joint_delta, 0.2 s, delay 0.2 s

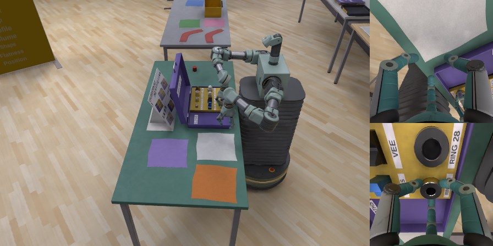R joints 99 0 -98 108 -112 95 108, 354 88 45, -1 0 -100, -86 50 0, 38, tips 0 -28 146, 23 13 146, -23 14 146. L joints 115 79 -99 125 -120 124 3, 344 392 131, 0 0 -100, 100 -1 0, 59, tips 0 37 147, 33 -19 146, -33 -19 146. Torso joints 253. Base. Camera 485 1786 1354, 7 -75 -66, -100 -7 -4

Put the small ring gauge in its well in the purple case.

R501500500500500500500511t500494500i507504500m494504500 L500500500500500500500501t500500500i500500500m500500500 B500500500
